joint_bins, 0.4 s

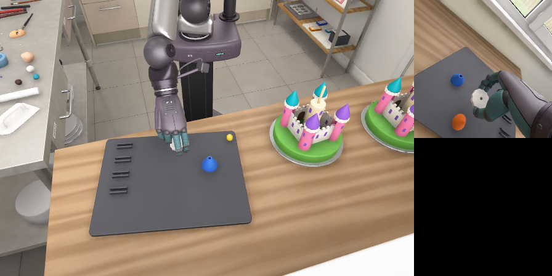R joints 17 31 4 93 27 23 -43, 632 -83 89, 0 0 -100, 99 12 0, 45, tips 15 13 125, 24 72 126, 6 74 125, -10 41 57, -22 41 52. Torso joints 658. Camera 1131 -51 678, -65 5 -76, 9 100 -1

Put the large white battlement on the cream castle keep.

70 107 102 134 99 135 188 79 128 128 128 128 128 128 128 128 128 128 129 127 128 129 127 128
